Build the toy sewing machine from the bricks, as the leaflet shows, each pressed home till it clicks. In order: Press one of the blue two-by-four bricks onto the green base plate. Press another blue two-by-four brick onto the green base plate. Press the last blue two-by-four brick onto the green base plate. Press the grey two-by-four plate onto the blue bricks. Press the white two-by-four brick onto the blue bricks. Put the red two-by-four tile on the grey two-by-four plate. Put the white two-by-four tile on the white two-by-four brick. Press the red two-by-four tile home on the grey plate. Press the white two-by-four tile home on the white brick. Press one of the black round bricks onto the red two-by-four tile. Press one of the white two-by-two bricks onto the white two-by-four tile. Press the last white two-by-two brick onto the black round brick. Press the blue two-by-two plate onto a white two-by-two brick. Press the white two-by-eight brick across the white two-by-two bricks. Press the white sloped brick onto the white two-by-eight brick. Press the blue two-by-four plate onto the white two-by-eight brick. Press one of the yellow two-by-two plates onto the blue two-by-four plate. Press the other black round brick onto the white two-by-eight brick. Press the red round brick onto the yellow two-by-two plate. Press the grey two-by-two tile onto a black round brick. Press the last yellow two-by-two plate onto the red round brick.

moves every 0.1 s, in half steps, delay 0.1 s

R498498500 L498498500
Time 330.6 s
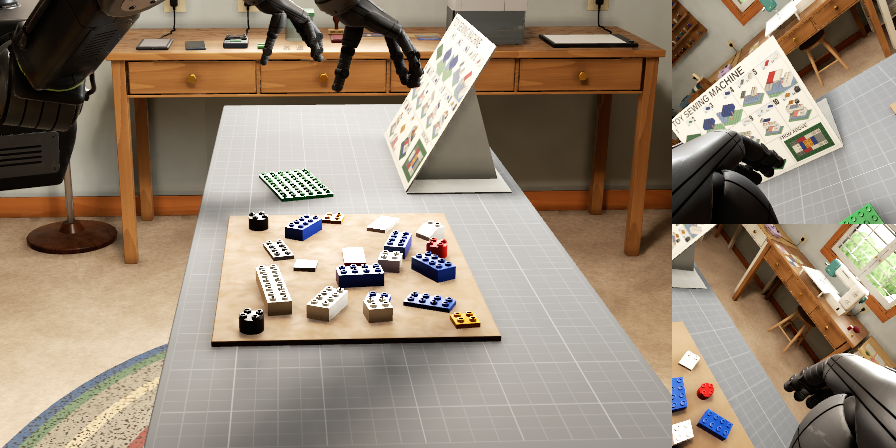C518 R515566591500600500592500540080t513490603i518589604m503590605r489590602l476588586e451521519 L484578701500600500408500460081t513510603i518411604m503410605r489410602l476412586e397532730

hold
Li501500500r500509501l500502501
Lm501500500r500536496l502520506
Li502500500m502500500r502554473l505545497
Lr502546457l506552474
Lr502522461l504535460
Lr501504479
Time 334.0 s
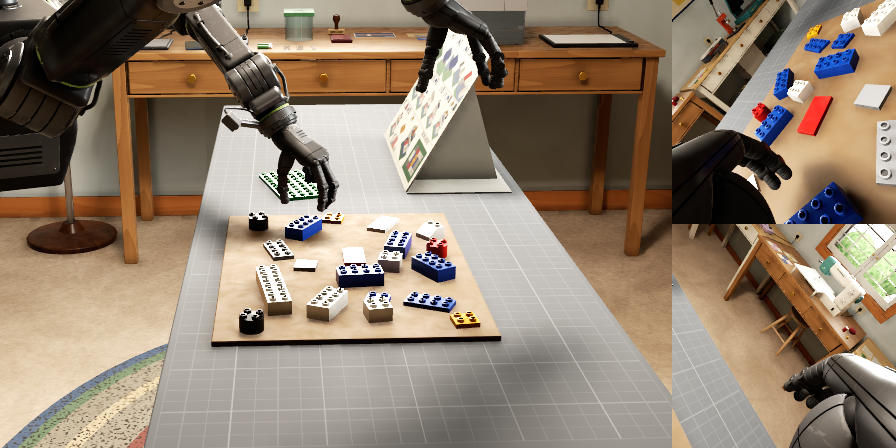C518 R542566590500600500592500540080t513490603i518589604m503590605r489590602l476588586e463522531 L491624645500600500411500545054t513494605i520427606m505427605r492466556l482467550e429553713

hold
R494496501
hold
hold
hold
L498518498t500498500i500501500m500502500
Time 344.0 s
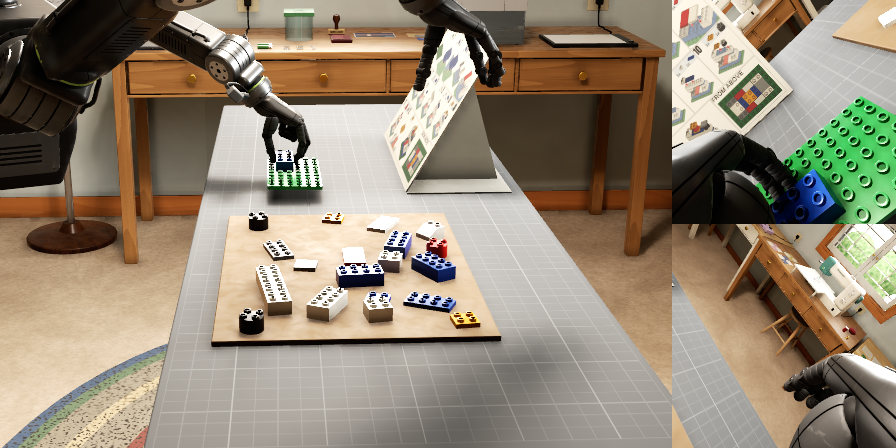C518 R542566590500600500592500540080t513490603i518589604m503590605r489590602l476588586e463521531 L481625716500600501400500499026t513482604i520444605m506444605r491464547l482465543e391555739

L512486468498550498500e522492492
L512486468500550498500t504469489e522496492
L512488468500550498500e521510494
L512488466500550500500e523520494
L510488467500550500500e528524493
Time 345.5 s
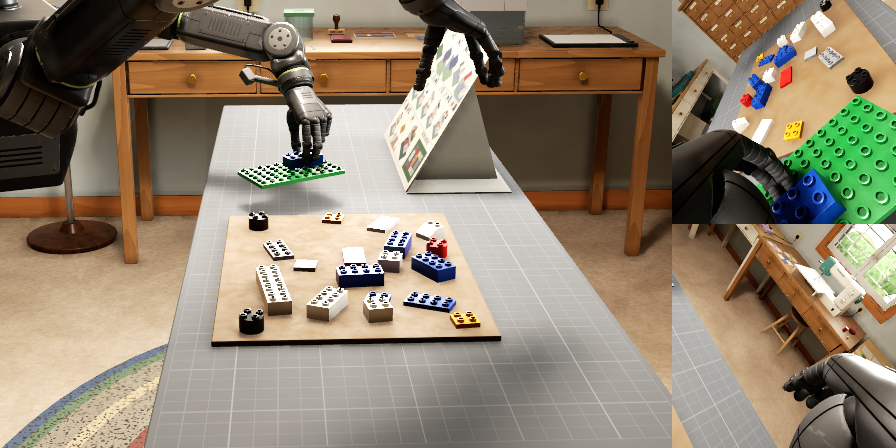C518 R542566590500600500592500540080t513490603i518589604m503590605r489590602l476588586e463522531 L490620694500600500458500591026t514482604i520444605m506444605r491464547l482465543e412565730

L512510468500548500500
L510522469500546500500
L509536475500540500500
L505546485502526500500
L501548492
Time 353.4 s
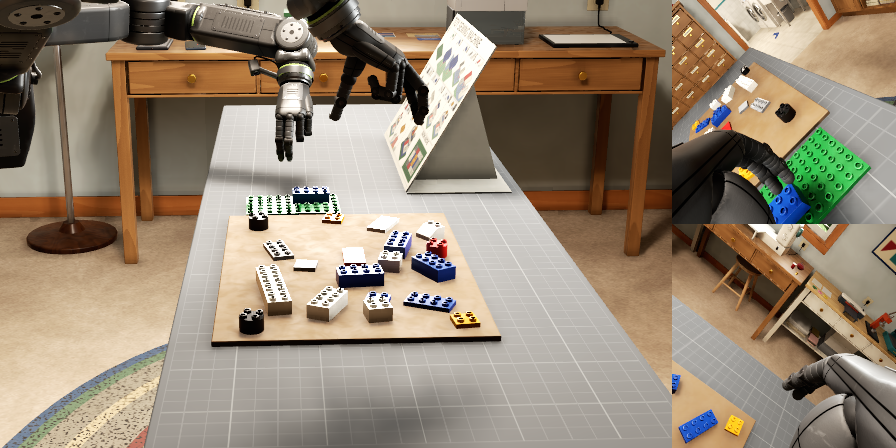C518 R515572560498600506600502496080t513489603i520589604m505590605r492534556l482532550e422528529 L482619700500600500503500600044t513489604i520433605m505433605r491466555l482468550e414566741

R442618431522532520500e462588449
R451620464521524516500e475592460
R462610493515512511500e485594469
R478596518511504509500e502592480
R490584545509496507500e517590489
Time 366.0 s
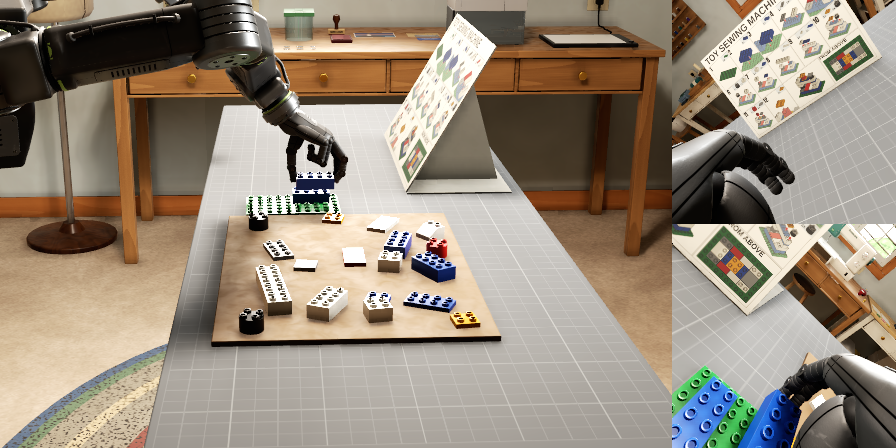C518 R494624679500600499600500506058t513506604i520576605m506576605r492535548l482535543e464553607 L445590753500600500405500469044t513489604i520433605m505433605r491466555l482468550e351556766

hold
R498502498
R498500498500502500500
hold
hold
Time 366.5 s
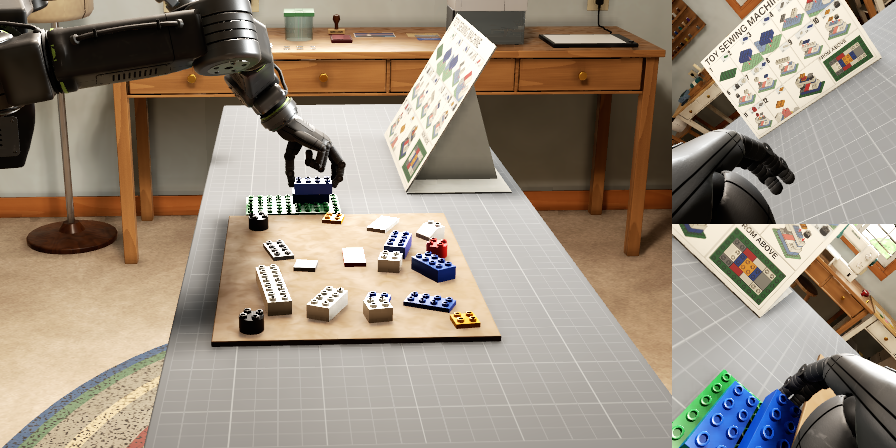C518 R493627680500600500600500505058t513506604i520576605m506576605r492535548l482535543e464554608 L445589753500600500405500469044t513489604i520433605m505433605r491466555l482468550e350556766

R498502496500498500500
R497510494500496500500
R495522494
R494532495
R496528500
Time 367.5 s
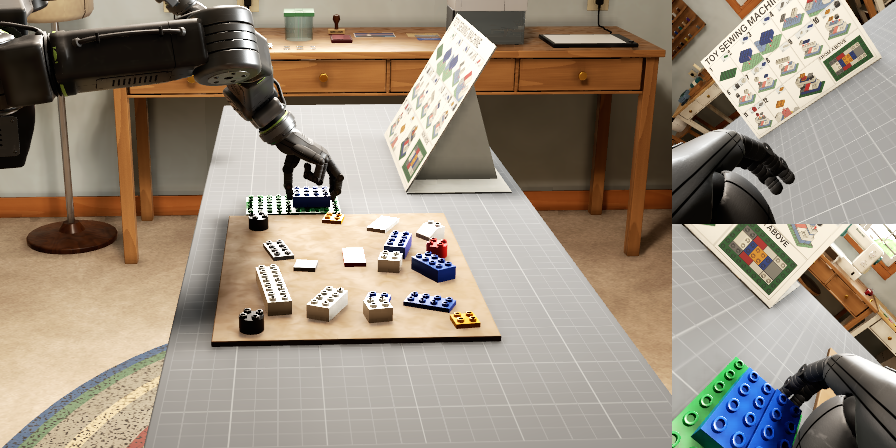C518 R493632680500600500600500507058t513506604i520576605m506576605r492535548l482535543e464558609 L445589753500600500405500469044t513489604i520433605m505433605r491466555l482468550e351556766

hold
R498500498
Rt504532494m499485498r500501499l500501500
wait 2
R496502498t504537491i498479498m499482497
R498506498t504539490m499481497
R498514498i498478498
R498522496
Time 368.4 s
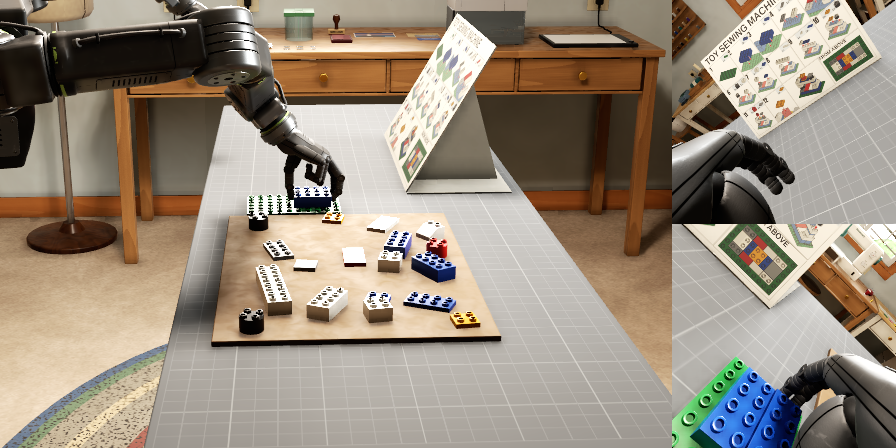C518 R493633681500600500600500507057t513506604i520576605m505576605r492536547l482535543e464558609 L445589753500600500405500469044t513489604i520433605m505433605r491466555l482468550e351556766

R498526496
R498530496t503539490i499479499m500481497
R500528498
hold
R498524496
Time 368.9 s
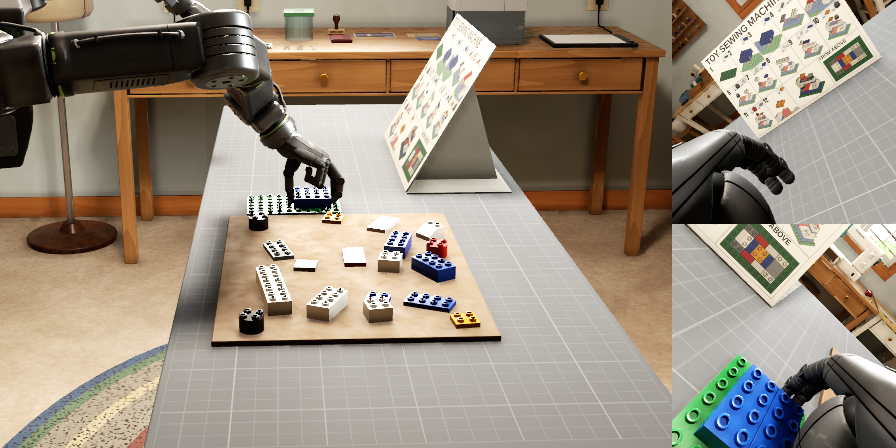C518 R493634681501600500600499507057t512506604i519576605m505576605r492536547l482535543e464560609 L445589752500600500405500469044t513489604i520433605m505433605r491466555l482468550e351556766

hold
hold
R498510496t502530495i499484500m500485499e499500506
R498500496t501510499i500495500m500495500e500494504
R498496496t500499500i500501500m500500501e500492502
R498494496t500499500i500501500m500501500
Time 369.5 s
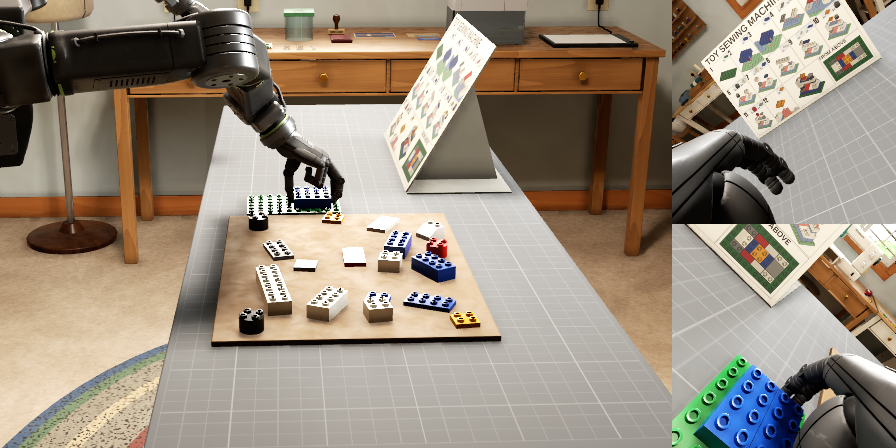C518 R493634681501600500600499507059t512506604i519577605m505577605r492536547l482535543e464559609 L445590753500600500405500469044t513489604i520433605m505433605r491466555l482468550e351556766

R498492496t500499500i500502500m500502500
R498490498t500499500i500502500m500502500
R498482498t500495500i500505500m500505500r500499501l500499501
R500472496t500489500i500508500m500509500l500500502
R505460488t500491500i500506500m500507500r500498505l500499503
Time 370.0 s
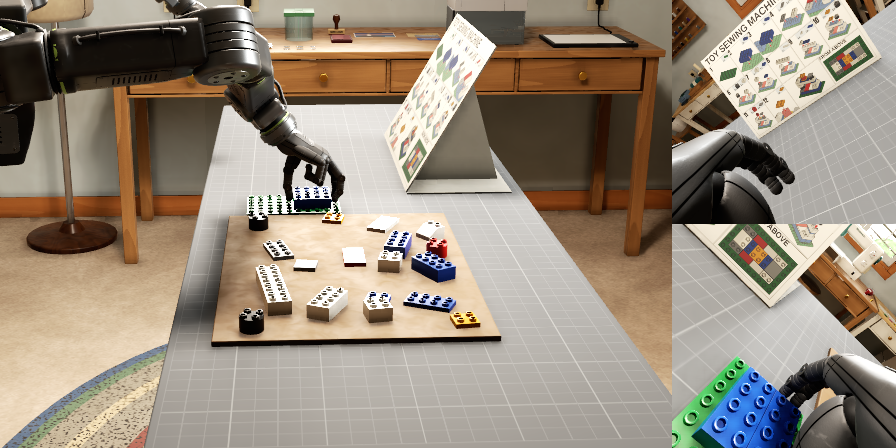C518 R493632680500600500600500507068t512501604i520582605m505581605r492536547l481535543e464557609 L445589753500600500405500469044t513489604i520433605m505433605r491466555l482468550e350556766

R514452473500504500500t500496500i500501500m500503500r500499504l501498505
R533454443500508500500i500497500m500498500e505468448
R552462410500514500500m500496500r500500502l500500502e506472428
R566474387500516500500t500501500r500500502l500500501e506478412
R571482380500518500500l500500501e504488410
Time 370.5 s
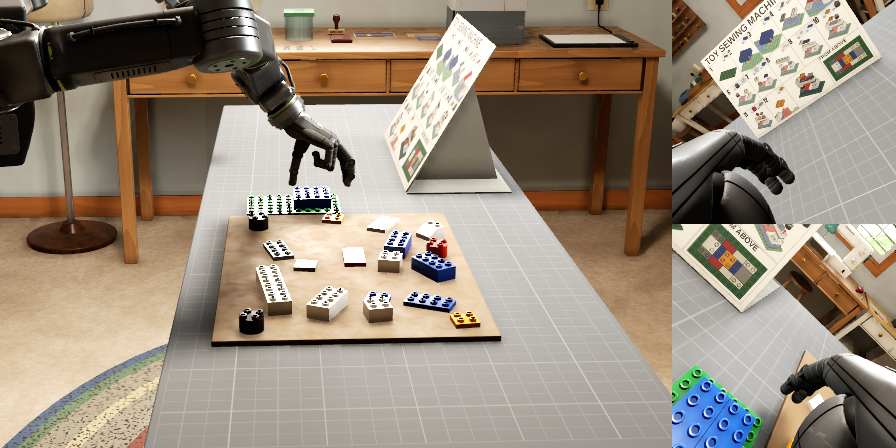C518 R499623670500600500600500501076t512495604i520583605m505584605r492534552l482533548e466551597 L445590753500600499405500469044t513489604i520433605m505433605r491466555l482468550e350556766

R573488378500518500500r500500502e501496416
R573492378500518500500e497498419
R573494380500518500500r500500502l500500501
R571498380500518500500
R566504385500518500500
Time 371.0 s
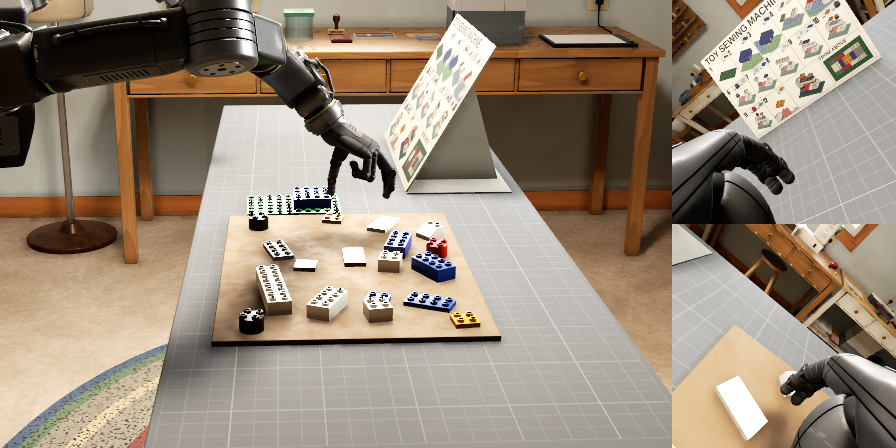C518 R516621644500600500599500488075t512496604i520583605m505583605r492534555l482533550e465551578 L445589753500600500405500469044t513489604i520433605m505433605r491466555l482468550e350556766

R561510395500516500500e492512451
R547514420500512500500
R531516444500508500500l501500500
R515512469498506498500
R505506486
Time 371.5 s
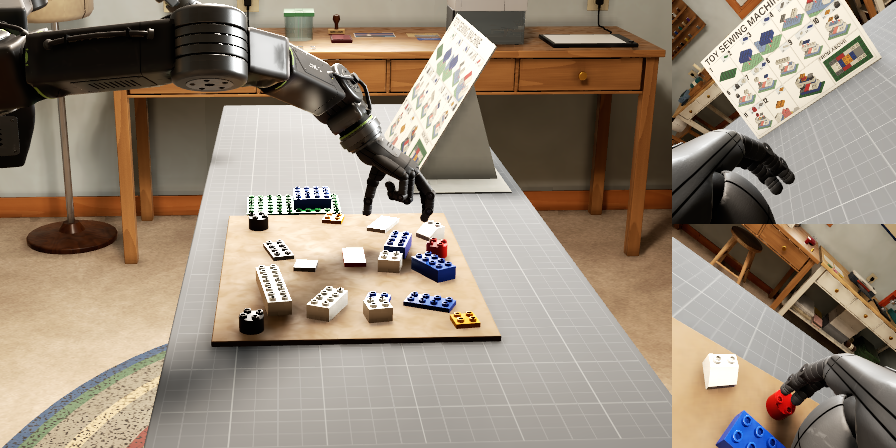C518 R527623626499600500598501479075t512496604i520583605m505583605r492534555l482533550e464553571 L445589752500600500405500469044t513489604i520433605m505433605r491466555l482468550e350556766

hold
R498500500500500500500
hold
hold
R498502498t500503500i500496500m500497500
R496504498t500505500i500494500m500495500
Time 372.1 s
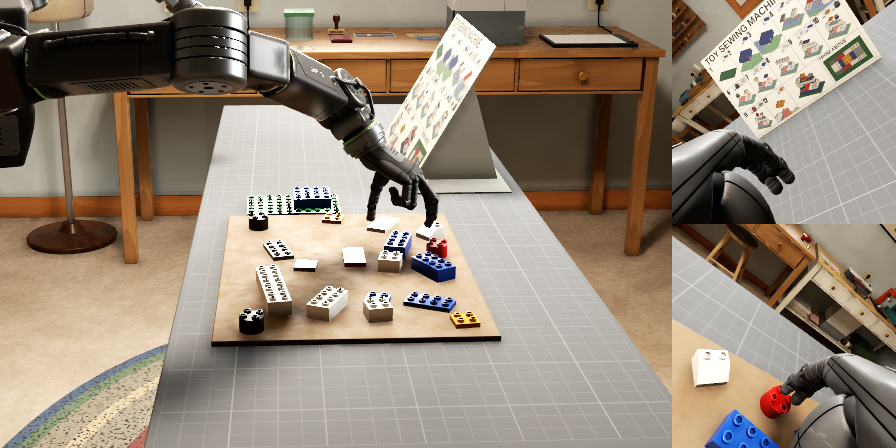C518 R527624625500600500597500478074t512496604i520583605m505582605r492534555l482533550e464553571 L445589753500600500405500469044t513489604i520433605m505433605r491466555l482468550e350556766

R496506498t500505500i500494500
R498506498t500505500i500494500m500495500
R498508498t500505500i500494500m500495500
R498508498t500505500i500494500m500495500
R498514500t500505500i500494500m500495500
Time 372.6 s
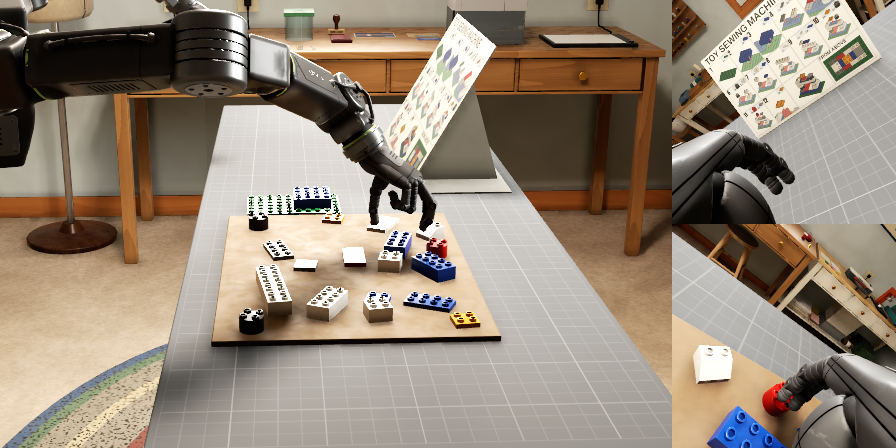C518 R527626625500600500597500478057t512504604i519573605m505575605r492534555l482533550e464554571 L445589753500600500405500469044t513489604i520433605m505433605r491466555l482468550e350556766

R498522500t500505500i500494500m501495500
R498530498t500505500i500494500m501495500
R498532498t500504500i500495500m500495500
R498526498t500504500i500495500m500495500
R498518500t500504500i500495500m500495500
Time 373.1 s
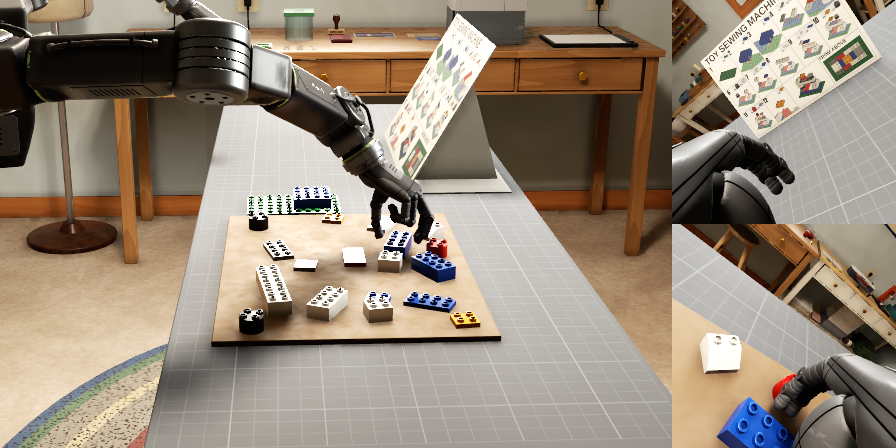C518 R527632625500600500597500478043t512510604i519565605m505567605r492534555l482533550e465558572 L445589753500600500405500469044t513489604i520433605m505433605r491466555l482468550e350556766

Rt500504500m500495500
Rt500504500i500496500m500495500
Rt500504500i500496500m500495500
Rt500504500i501496500m500495500
Rt500504500i500496500m500495500
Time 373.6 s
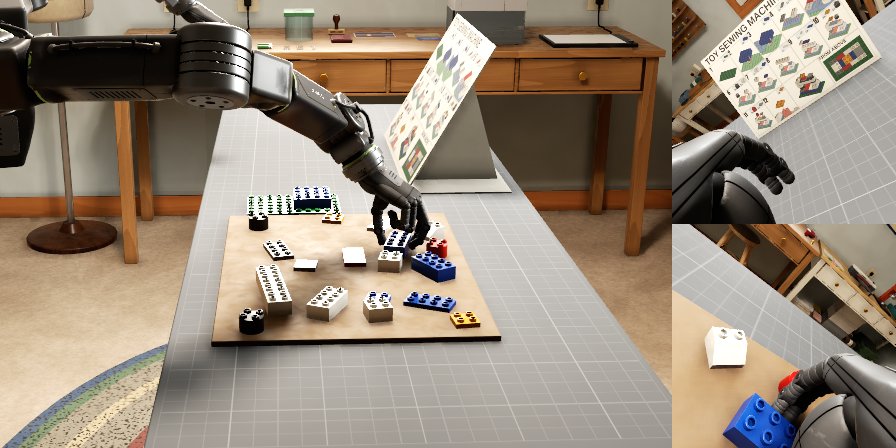C518 R527633625500600500597500478031t512516605i520558605m505560605r492534555l482533550e465558572 L445589753500600500405500469044t513489604i520433605m505433605r491466555l482468550e350556766

Rt500502500i500498500m500495500
Rt500501500i500501500m500499500
Rt501512498i499496499m500495498r500500499l500500499
Rt502524494i499490497m499491496r500500497l500500498
Rt503531490i498485496m499486494
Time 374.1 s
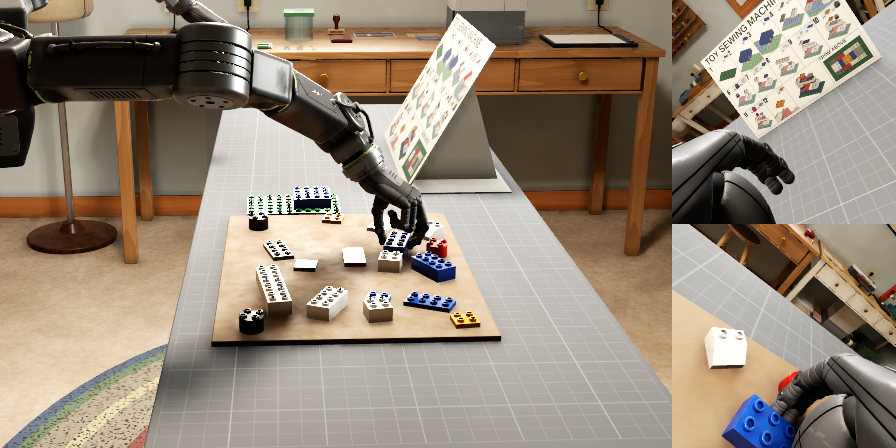C518 R527633625500600500597500478027t513518605i520558605m505558605r492534554l482533549e465558572 L445589753500600500405500469044t513489604i520433605m505433605r491466555l482468550e350556766

Rl500500498
R498496498t503529489i498484495m500485494r500500498l501500498
R498486498r500500498
R498470500r500500498l500500498e498482500
R494452505500494500500e496474496
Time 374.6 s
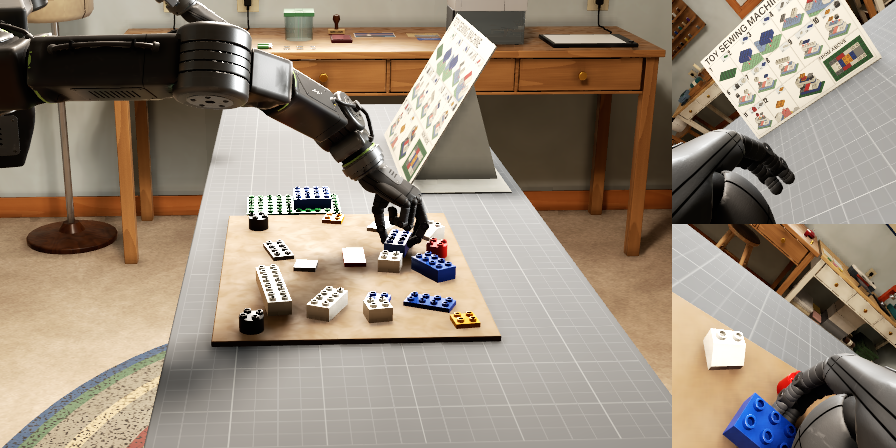C518 R527631625500600500597500478026t513519604i519557605m506557605r492534551l483533546e465557572 L445589753500600500405500469044t513489604i520433605m505433605r491466555l482468550e350556766

R484440517500486500500t502529490r500500498l500500498e493468489
R462444543500462500500e491468485
R440458569500438500500e493472489
R424476590500420502500r500501498l500501499e495480494
R419486597500414502500e498486502
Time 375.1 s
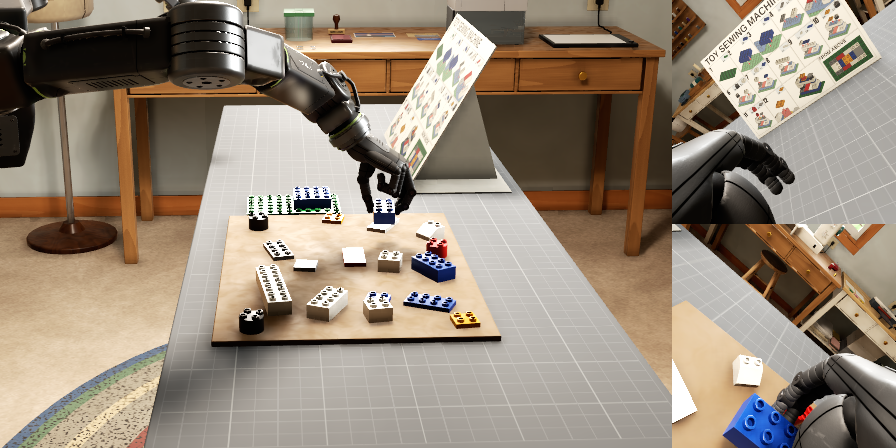C518 R520621633500600500600500502026t512519604i519557605m506557605r492534549l482533545e463551569 L445589753500600500405500469044t513489604i520433605m505433605r491466555l482468550e350556766

R417490599502414502500
R417494599502414500500
R417496599502414500500r499501499l500501499
R417498599502414500500e509498539
R417500599502414500500e510498549
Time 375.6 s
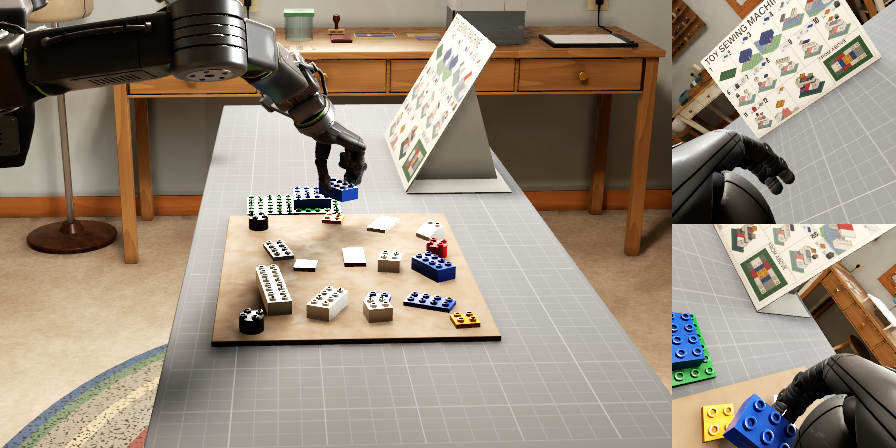C518 R501620657500600499574500567026t512519604i519557605m506557605r491535547l482535543e464550573 L445589753500600500405500469044t513489604i520433605m505433605r491466555l482468550e350556766

R417502599502414500500
R417506599502412502500
R417508599502414502500
R422512594502418500500
R428516584502426500500
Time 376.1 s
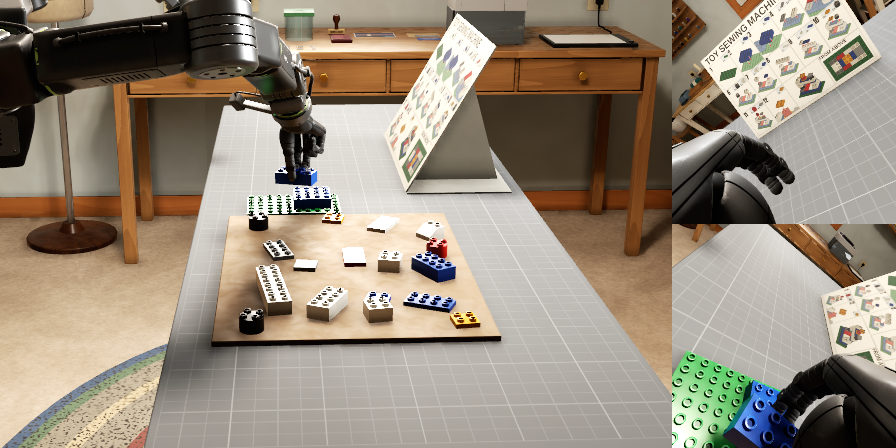C518 R484621679500600499519501598026t512519604i519557605m506557605r491536547l482535543e466553586 L445589753500600500405500469044t513489604i520433605m505433605r491466555l482468550e350556766

R446524562502446500500
R467530537502466502500
R483524517502484500500
hold
hold
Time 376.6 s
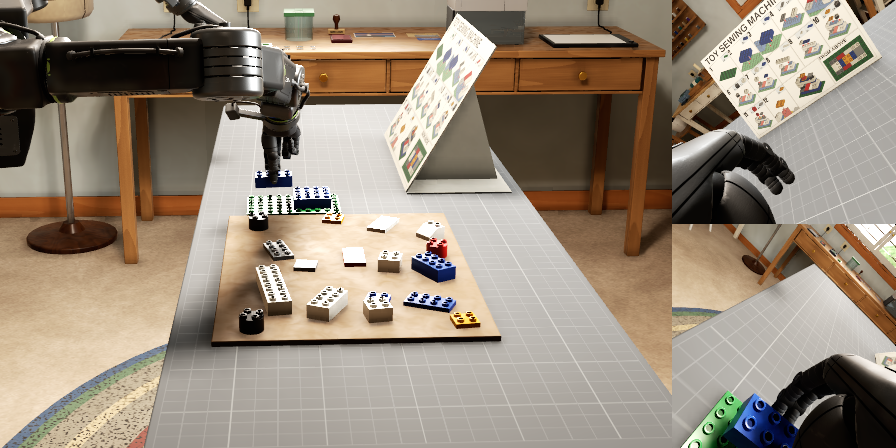C518 R476626687500600500493500600026t512519604i519557605m506557605r491536547l482535543e467562594 L445590753500600500405500469044t513489604i520433605m505433605r491466555l482468550e350556766

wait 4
R500498496
hold
hold
hold
R498504498500502500500
R498510500500504500500e499498508
R498526502500504500500e499506510
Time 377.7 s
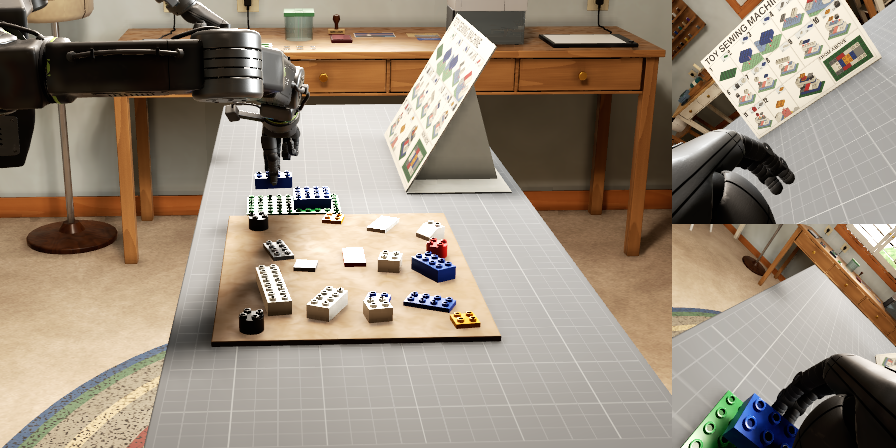C518 R476627687500600500494500600026t512519604i519557605m506557605r491536547l482535543e467562594 L445589753500600500405500469044t513489604i520433605m505433605r491466555l482468550e350556766

R500536502e501516516
R502534502500502500500
R504520500
R502508496
hold
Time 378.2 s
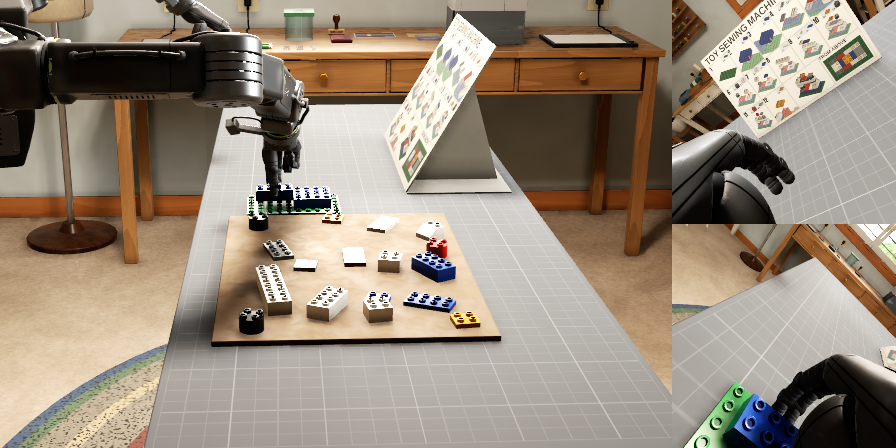C518 R477633688500600500495500600026t512519604i519557605m506557605r491536547l482535543e467564596 L445590753500600500405500469044t513489604i520433605m505433605r491466555l482468550e350556766

R499500492
R499500492
R501500494
R500500498
R498500500
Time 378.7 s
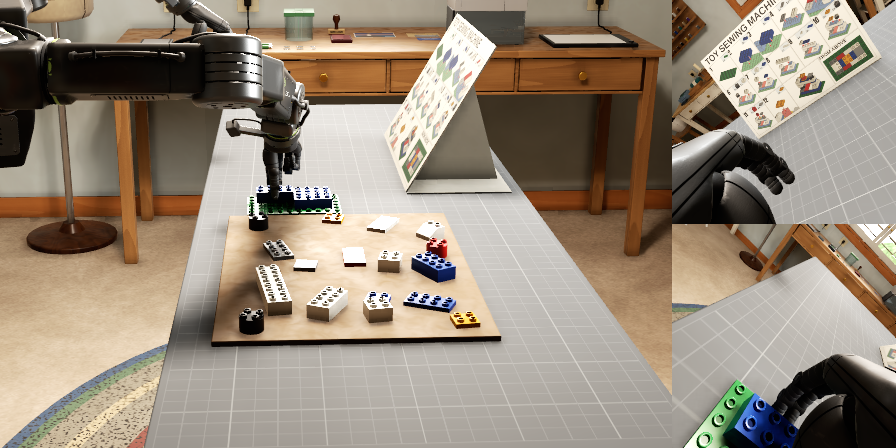C518 R477633687500600500495500600026t512519604i519557605m506557605r491536547l482535543e467564595 L445589753500600500405500469044t513489604i520433605m505433605r491466555l482468550e350556766

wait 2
R498502500t504533487i499483495m498483493r500501500
R498506498t505535485i499482494m498482492
R498514498t505536485i498482494
R498522498
R498526498
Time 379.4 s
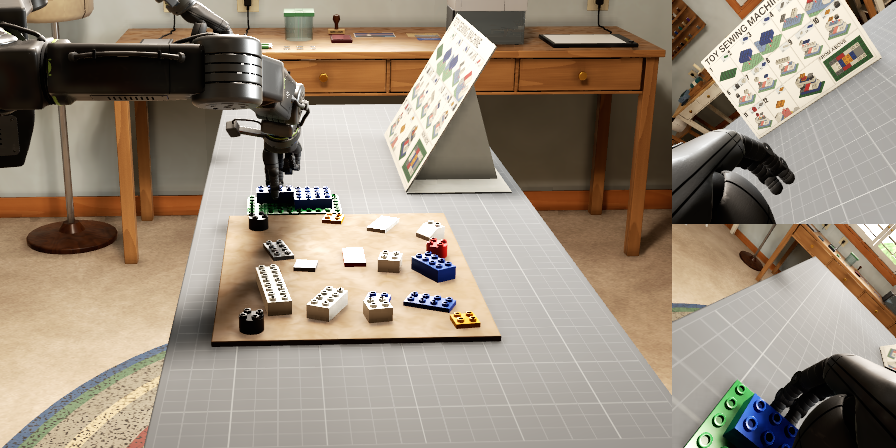C518 R477633688500600500496500600025t512518604i521556605m504557605r491536547l482535543e467565596 L445589753500600500405500469044t513489604i520433605m505433605r491466555l482468550e350556766

R500530498
R500528498
hold
hold
hold
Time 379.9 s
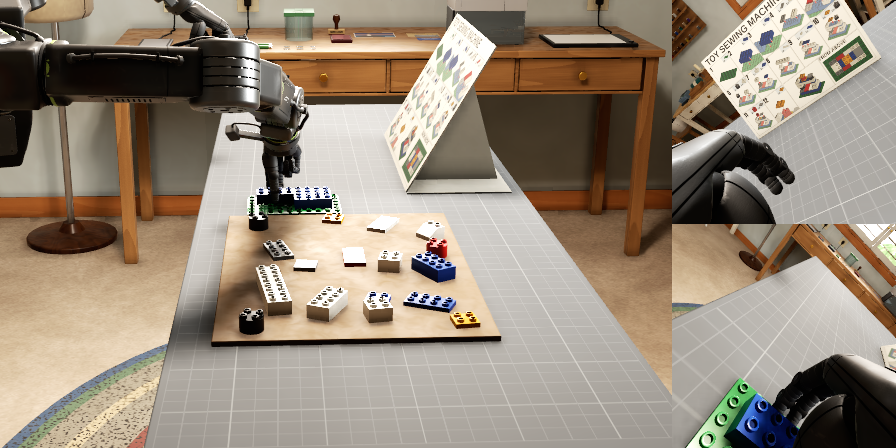C518 R477634688501600500495500600025t512518604i520555605m504556604r491536547l482535543e467566596 L445589752500600500405500469044t513489604i520433605m505433605r491466555l482468550e351556766

hold
R500510496t502520495i499491498m501492498
R500498496t500501500i500500501m500500501
R500494496t500499500i500501500m500501500
R498494496t500499500i500501500m499501500
R498492496t500499499i500502499m499502499
R496490498t500498500i500503500m500502500
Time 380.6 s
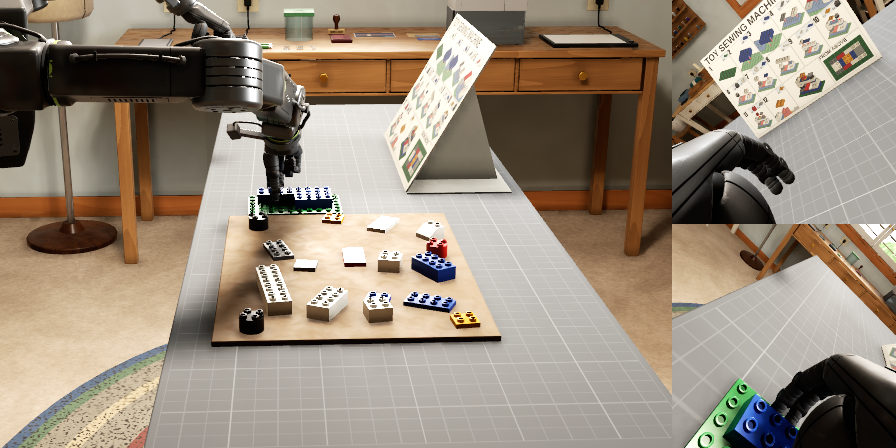C518 R477634688500600500495500600030t512515605i520557605m504558605r491536547l482535543e467566595 L445590753500600500405500469044t513489604i520433605m505433605r491466555l482468550e351556766

R498482498t500493499i500509500m500509500r500498502l500499502
R498472498t501495500m501509501r500499502
R498460498t501498500m501506501r500498505l501498505e500478498
R498454498r500500504l500499503e500472500
R498464498i500501500m501501500r500499503l500500503
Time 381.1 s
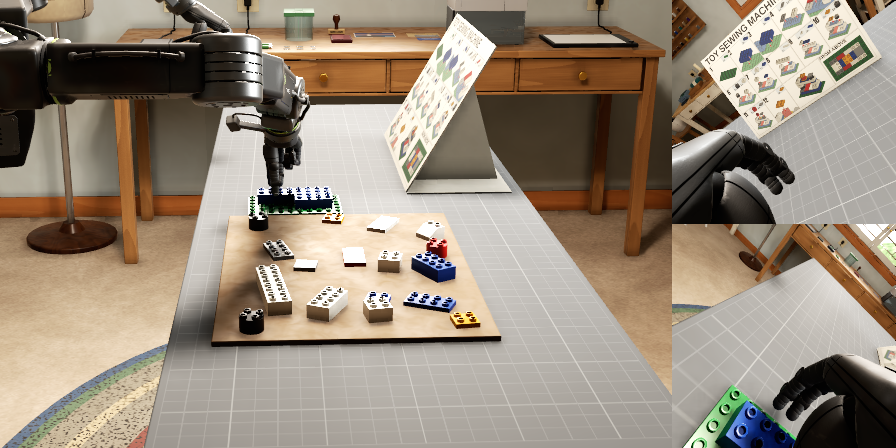C518 R477630688500600500496500600044t512510604i520566605m504567605r491535550l482534545e467563595 L445589753500600500405500469044t513489604i520433605m505433605r491466555l482468550e350556766

Rr500500502l500500502
Rt500501500
Rr500500502
Rl501500501
hold
Rt500498501i499504501m500496499r500500501
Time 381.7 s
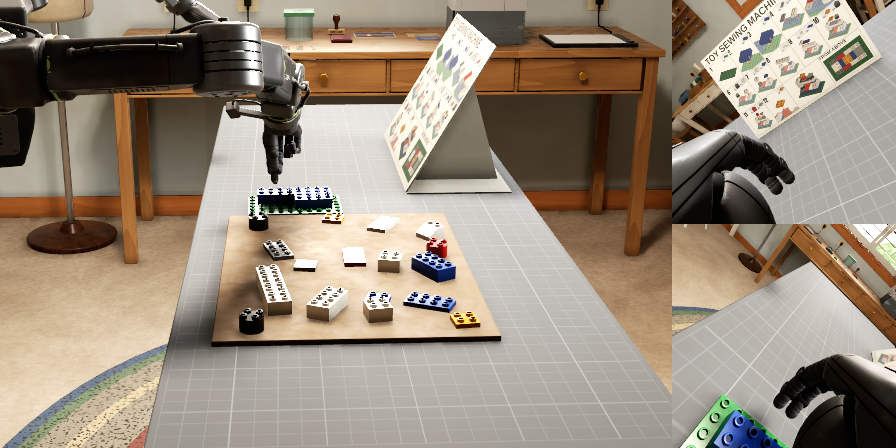C518 R477625688500600500495500600043t513511604i520567605m505567605r491534554l482533549e467560594 L445589753500600500405500469044t513489604i520433605m505433605r491466555l482468550e350556766

Rt500491501i497511501m499485491
Rt500484500i495517500m499474476
Rt500481498i495517498m500474464
Ri495512497m501485469
Ri497506498m501494481
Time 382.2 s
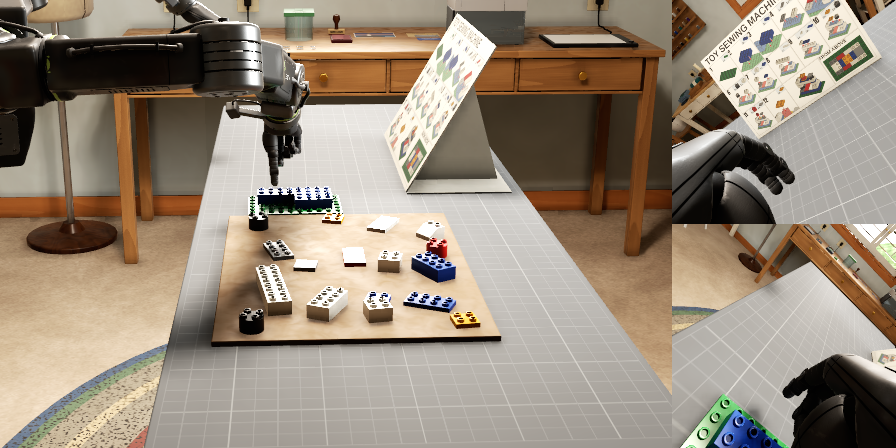C518 R477625688500600500495500600057t512493604i514586605m505538571r492534555l482533550e467560594 L445589753500600500405500469044t513489604i520433605m505433605r491466555l482468550e350556766

hold
Rm500499496
Rt500499500
hold
hold
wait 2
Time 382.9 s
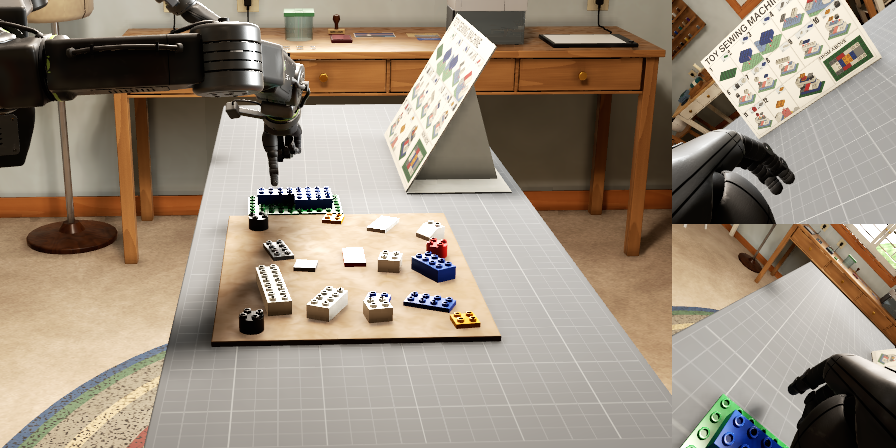C518 R477625688500600500495500600061t512489603i513589604m505536562r492534555l482533550e467560594 L445589753500600500405500469044t513489604i520433605m505433605r491466555l482468550e350556766

R507492485500504500500t500507502i500493502
R519486470500510500500t500510499i500488496
R537482441502520500500t500513494i500484490
R553482418502528500500t500512489i500487486
R569484398502536500500t501511487i500496492e493482417
R578488386500540500500t500505493i500497496e488480413
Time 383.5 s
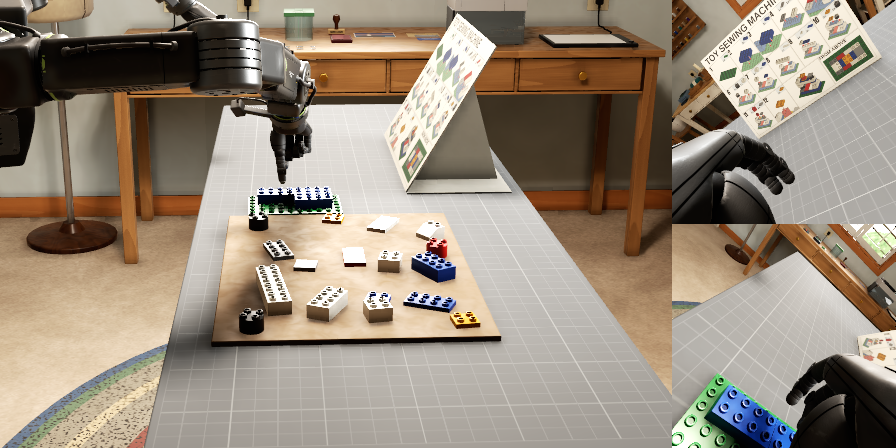C518 R484622678500600501508499600036t513505597i513570594m505536562r492534555l482533550e466557583 L445589753500600500405500469044t513489604i520433605m505433605r491466555l482468550e350556766

R581492381500542500500t500503498e483482414
R583492379500542500500t500508500i501490497m500500498r500500499l500500499e481490418
R583494379502542500500t500502499i500501500m500501500r500500501l500499500e479494424
R583496379500542498500t500500498i500501500
R583500379500542498500m500500501r500500501l500500501
